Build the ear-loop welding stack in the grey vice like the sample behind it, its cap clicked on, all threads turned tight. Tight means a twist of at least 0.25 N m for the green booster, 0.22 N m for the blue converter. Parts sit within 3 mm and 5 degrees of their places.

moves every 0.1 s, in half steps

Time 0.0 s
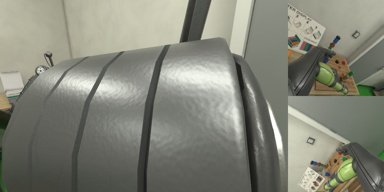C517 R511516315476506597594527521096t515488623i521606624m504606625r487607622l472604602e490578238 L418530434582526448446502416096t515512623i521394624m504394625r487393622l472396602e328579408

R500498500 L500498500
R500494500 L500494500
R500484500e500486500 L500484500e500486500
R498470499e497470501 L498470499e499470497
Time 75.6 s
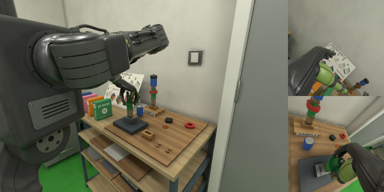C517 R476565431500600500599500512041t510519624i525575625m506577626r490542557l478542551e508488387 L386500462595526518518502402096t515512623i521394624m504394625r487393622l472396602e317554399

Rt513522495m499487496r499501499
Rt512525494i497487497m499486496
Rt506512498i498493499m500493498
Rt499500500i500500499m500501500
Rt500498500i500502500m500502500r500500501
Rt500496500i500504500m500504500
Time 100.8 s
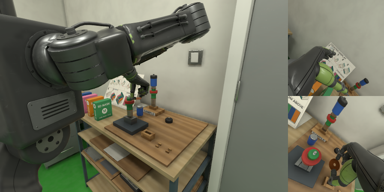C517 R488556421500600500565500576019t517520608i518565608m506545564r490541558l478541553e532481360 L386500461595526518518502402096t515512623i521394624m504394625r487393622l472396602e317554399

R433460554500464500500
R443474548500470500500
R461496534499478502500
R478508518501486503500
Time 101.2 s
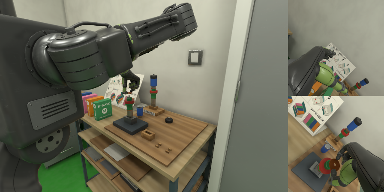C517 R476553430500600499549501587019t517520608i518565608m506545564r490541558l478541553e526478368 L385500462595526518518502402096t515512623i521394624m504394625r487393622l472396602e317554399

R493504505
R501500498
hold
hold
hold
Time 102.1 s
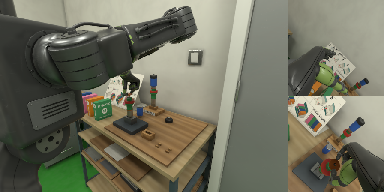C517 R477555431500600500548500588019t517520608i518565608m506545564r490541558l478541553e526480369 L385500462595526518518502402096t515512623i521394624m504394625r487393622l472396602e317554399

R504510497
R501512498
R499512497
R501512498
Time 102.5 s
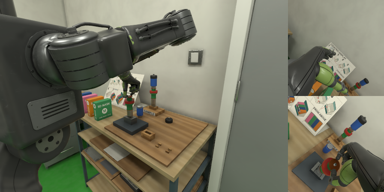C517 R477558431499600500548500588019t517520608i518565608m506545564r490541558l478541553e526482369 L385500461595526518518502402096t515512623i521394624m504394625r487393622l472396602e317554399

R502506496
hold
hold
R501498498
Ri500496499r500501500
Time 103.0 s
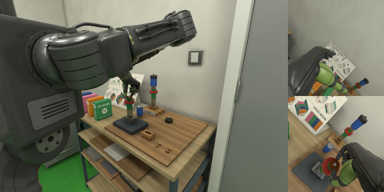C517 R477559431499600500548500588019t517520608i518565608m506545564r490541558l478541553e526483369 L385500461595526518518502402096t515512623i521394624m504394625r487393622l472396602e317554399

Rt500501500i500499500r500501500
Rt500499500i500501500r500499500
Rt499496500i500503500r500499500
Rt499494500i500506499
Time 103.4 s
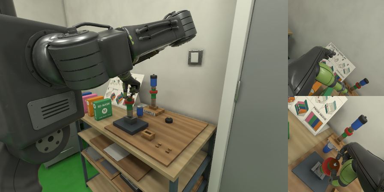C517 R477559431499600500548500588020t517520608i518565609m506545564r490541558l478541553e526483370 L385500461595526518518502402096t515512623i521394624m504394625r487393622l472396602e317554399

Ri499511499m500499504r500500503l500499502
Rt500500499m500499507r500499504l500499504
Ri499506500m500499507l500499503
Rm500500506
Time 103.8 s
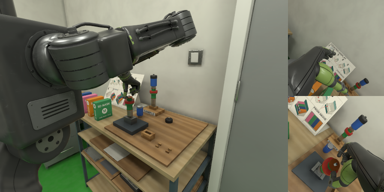C517 R477559431499600500548500588029t516516607i517576608m506544570r490540561l478540556e526483370 L385500461595526518518502402096t515512623i521394624m504394625r487393622l472396602e317554399

Ri499500500r500500502l500500502
Rm500500502r500500502
Rr500500502
Rr500500502l501500502
R502494496r500500502
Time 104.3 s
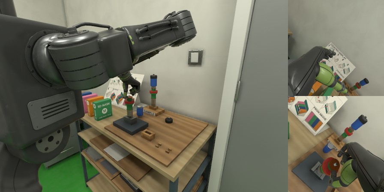C517 R477559431499600500548500588028t516517607i516576608m506544574r490540564l478540558e526483370 L385500461595526518518502402096t515512623i521394624m504394625r487393622l472396602e317554399

R502476496500498500500r500500502e496480494
R501458498500496500500l500499501
R503454504501492498500
R507462512500488500500
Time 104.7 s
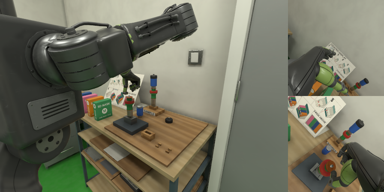C517 R477552432500600500545500590028t516517607i516576608m506544574r490540566l478539560e526478367 L385500461595526518518502402096t515512623i521394624m504394625r487393622l472396602e317554399

R516472530500486500500
R522480546500484500500
R526488557500480500500
R527500562500478500500
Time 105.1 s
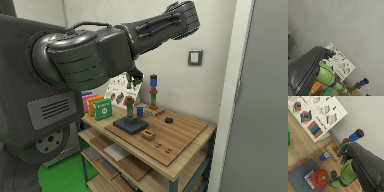C517 R481548441500600500533500594028t516517607i516576608m506544574r490540566l478539560e527478366 L386500462595526518518502402096t515512623i521394624m504394625r487393622l472396602e317554399

R529516563500478500500
R528528561503480499500
R524536552503480499500
R519546543500480500500
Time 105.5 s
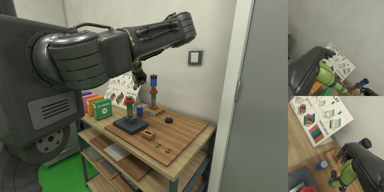C517 R486553455500600500517500598028t516517607i516576608m506544574r490540566l478539560e526484370 L385500462595526518518502402096t515512623i521394624m504394625r487393622l472396602e317554399

R516568532500476500500
R513588524503474499500
R510586512503478499500
R504568502500486500500
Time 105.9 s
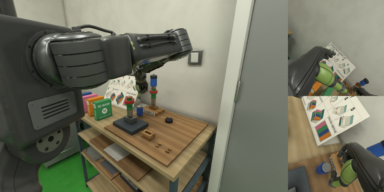C517 R488570461500600500500500600028t516517607i516576608m506544574r490540566l478539560e525495374 L385500462595526518518502402096t515512623i521394624m504394625r487393622l472396602e317554399

R500536496500494500500
R500510496
hold
hold
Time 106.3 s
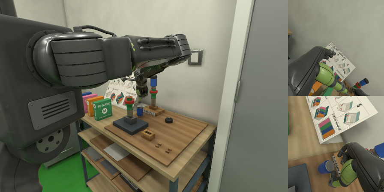C517 R488575461500600500497500600028t516517607i516576608m506544574r490540566l478539560e525498375 L385500461595526518518502402096t515512623i521394624m504394625r487393622l472396602e317554399

hold
Rt501499504i500503506m500500505
Rt503491512i501512514m499504522
Rt500482516i503522516m498527543
Rt497475512i505524510m499552545
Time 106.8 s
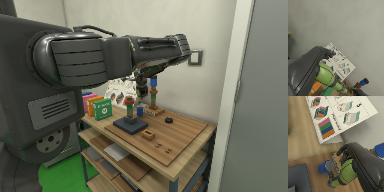C517 R488575461500600500497500600045t518508618i517590622m505548597r490540566l478539560e525498375 L385500462595526518518502402096t515512623i521394624m504394625r487393622l472396602e317554399

Rt498481505i505513503m501556528
Rt500489501i505503501m502538509
Rt500495500i503502500m501518500
hold
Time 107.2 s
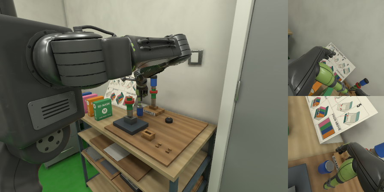C517 R488575461500600500497500600096t516489623i523604625m506604626r490540566l478539560e525498375 L385500462595526518518502402096t515512623i521394624m504394625r487393622l472396602e317554399

Ri501502499
R499504497t499511501i501488501m500489500
R499516497
R500526496t500514501i500490500m500489500e495510506
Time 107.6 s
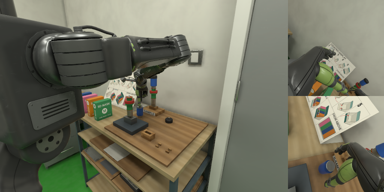C517 R488577461500600500497500600084t515497624i524594626m506598626r490540566l478539560e525499375 L385500461595526518518502402096t515512623i521394624m504394625r487393622l472396602e317554399

R502530496t500511500i500492499m500489500
R502530496t500507500i500496500m500493500
R502528496t500510500i500496500m500495499r500500499l501500499
R502524496t500504500i500496500m500496500r500500501l501500500
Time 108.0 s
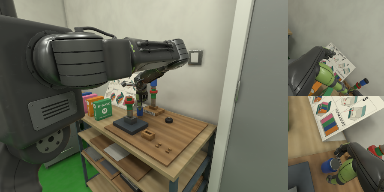C517 R488584461500600500497500600066t515507625i524588626m506588625r490540566l478539560e524502376 L385500462595526518518502402096t515512623i521394624m504394625r487393622l472396602e317554399

R501520498t500504500m501495500
R501512498t500502500i500496500m501495500r500500501
Rt500502500i500499500m500498500
Rt501516498i499492499m500493498r500501498l500501498
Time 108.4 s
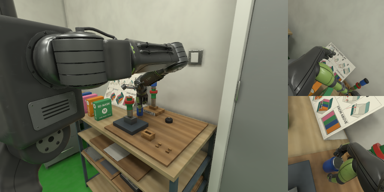C517 R488587461500600500497500600056t515512625i524584626m507583625r490540566l479539560e524505377 L385500462595526518518502402096t515512623i521394624m504394625r487393622l472396602e317554399

Rt500503500i500496500m500495500r500500499l500501500
Rt500509500i500488500m500488500
Rt500502500i500498500m500499500l500500501
Rt501518496i499491498m500493498r500500498l500500498
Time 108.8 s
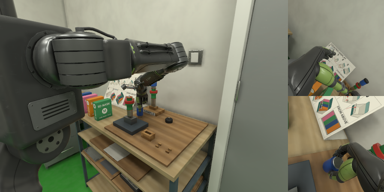C517 R488587461500600500497500600041t515519624i524575626m506575625r490540566l479540560e524505377 L385500461595526518518502402096t515512623i521394624m504394625r487393622l472396602e317554399

Rt502531491i499487497m499489496r500500497
Rt503536487i498482496m499484495l501500497
Rt503534488r500500497l501500498
Rt504535487i498480495m500483494r500500497l501500498
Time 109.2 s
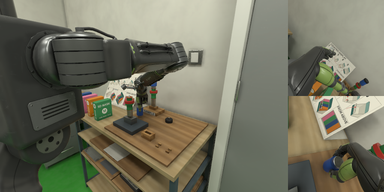C517 R488587461500600500497500600036t515524624i523575625m506574624r490540562l479540557e524505376 L385500461595526518518502402096t515512623i521394624m504394625r487393622l472396602e317554399

Rm500483495l500500498
Rr500500497l500500498
Rt503533488i498482496m500485495l500500498
R499492497t502530490i498484497m500487496r500501497l500501498
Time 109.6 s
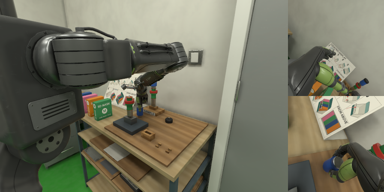C517 R488587461500600500497500600035t515523624i524574625m506573624r490540560l479540554e524505377 L385500462595526518518502402096t515512623i521394624m504394625r487393622l472396602e317554399

R499470497500498500500t502527491i498485497m500488496l500501498
R501440498502496501500t502526492i498486497m500489497l500501498
R501410498502494501500t502524493i499487497r499501499
R500390496500492500500t502523493m500490497l500501499
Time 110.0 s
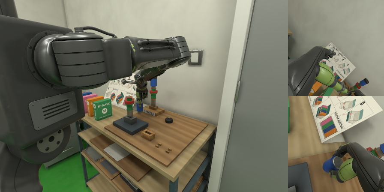C517 R488576461500600500495500600036t515523624i524574625m506574625r490541557l478541552e525498375 L386500462595526518518502402096t515512623i521394624m504394625r487393622l472396602e317554399

R499384497500490500500t501522494i499488498r500501499l500501499
R499386497500490500500t501521494r500502499
R502388496500490500500
R498388495500490500500
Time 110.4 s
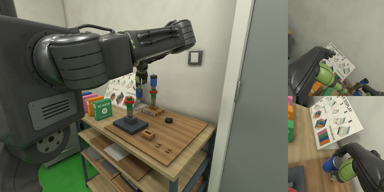C517 R488555461500600500488500599036t515523624i524574625m506574625r490542556l478542551e527487370 L385500461595526518518502402096t515512623i521394624m504394625r487393622l472396602e317554399

R493394479499490502500t502523494e502452477
R483408458499490502500
R472442430500488500500t502524493i498487497m500489497
R462474408500488500500
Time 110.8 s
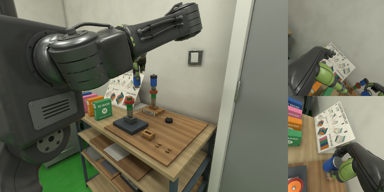C517 R485534453500600500479500598036t515523624i524574625m506574625r490543556l478542551e529478363 L385500462595526518518502402096t515512623i521394624m504394625r487393622l472396602e317554399

R458492399500490500500
R458498404500492500500
R467510426499494502500
R479520452499496502500e509502482
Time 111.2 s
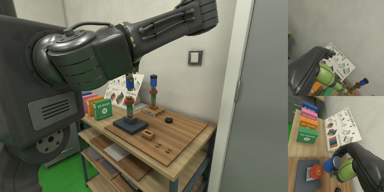C517 R477535433500600501473500596036t515523624i524574625m506574625r490543556l478542551e535477353 L386500461595526518518502402096t515512623i521394624m504394625r487393622l472396602e317554399

R491516478e504500493
R499504493e501500498
hold
hold
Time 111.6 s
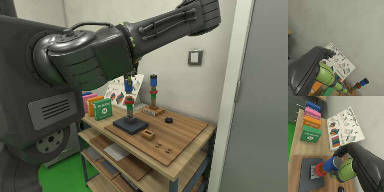C517 R476537431500600500472500596036t515523624i524574625m506574625r490543556l478542551e535477352 L386500462595526518518502402096t515512623i521394624m504394625r487393622l472396602e317554399

R500500496
R501506494503498499500
R501508494
R502508496503500499500
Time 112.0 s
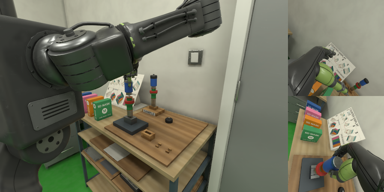C517 R476539430500600501471499596036t515523624i524574625m506574625r490543556l478542551e536478351 L385500461595526518518502402096t515512623i521394624m504394625r487393622l472396602e317554399

R502510496
R500510496500504500500
R499504497500522500500
R499500497500546500500
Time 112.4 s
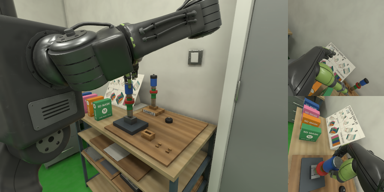C517 R476541430501600502478499598036t515523624i524574625m506574625r490543556l478542551e535478352 L386500461595526518518502402096t515512623i521394624m504394625r487393622l472396602e317554399

R499500497500572500500
R497502496500592500500
R497502496499604502500
R499502497499608502500
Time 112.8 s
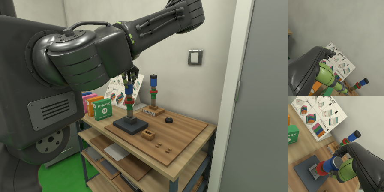C517 R476541430501600501540499591036t515523624i524574625m506574625r490543556l478542551e527473364 L385500461595526518518502402096t515512623i521394624m504394625r487393622l472396602e317554399

R500502496500608500500
R498504495500608500500
R500504496499608502500t504524493m500488496
R500502496499608502500
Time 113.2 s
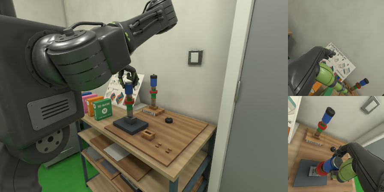C517 R475541430502600500594498534036t515523624i524574625m506574625r490543556l478542551e511472379 L385500462595526518518502402096t515512623i521394624m504394625r487393622l472396602e317554399

R500502496499608502500e432504547
R501502498499608502500e429488536
R500502500499608502500
R500502500498608504500t502525493i498486497
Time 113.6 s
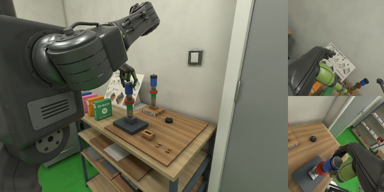C517 R475541430502600499590498456036t516522624i524574625m507573624r490543556l478542551e498472387 L385500462595526518518502402096t515512623i521394624m504394625r487393622l472396602e317554399

R503500499500608504500e481534524
R503504499501606503500t502521495i498489498m500491498
R501504498500588500500t501508498i499496499m500496499
R501502498499564502500t500499500i500501500m500501500
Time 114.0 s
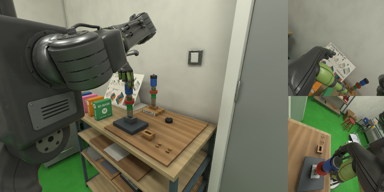C517 R475541431500600498536498407037t516522624i524574625m507573625r490543556l478542551e496479390 L386500461595526518518502402096t515512623i521394624m504394625r487393622l472396602e317554399

R502502496501536503500
Rt500501500
Rt500505500i500498500r500497510l501497509
R501500498t501511498i499495499m500496499r500498508l501497507
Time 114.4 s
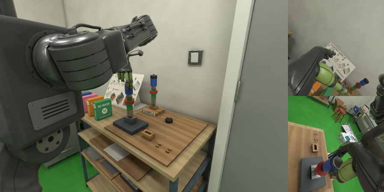C517 R475541431499600498520498402040t515520624i524575625m507575625r490542558l478541552e497480390 L385500462595526518518502402096t515512623i521394624m504394625r487393622l472396602e317554399

Rt501518497i499492499m499493499r500499504l501499503
R501500498500498500500t501515497r500500498
R502498496503480499500t500505500i500498500m500498500r500500498l500500498
R502496496504456500500t500498500i500501500m501502500
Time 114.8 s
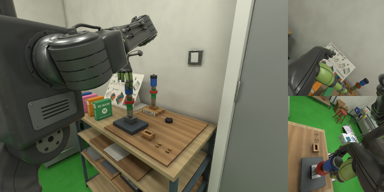C517 R475541431500600499526499404038t516522624i524575625m506574625r490540561l479540556e497480390 L385500462595526518518502402096t515512623i521394624m504394625r487393622l472396602e317554399

R502496496503426499500t500496500i500503500m501504500e492474494
R503496495501402498500t500494500i500505500m500506500l500500501
R501496494501392498500t500492500i500505500m500506500r500500502l500500502
R500498496500392500500t500495500i500503500m500502500
